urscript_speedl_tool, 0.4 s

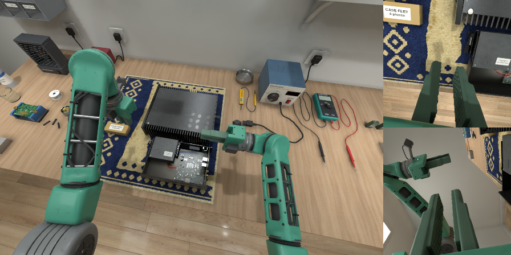R 28 470 246, -98 0 19, 0 100 0, 14. L -237 484 299, -5 100 1, 94 5 -33, 18. Base. Head 10 60. Camera 685, 0 87 50, 100 0 0

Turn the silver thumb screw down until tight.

halt
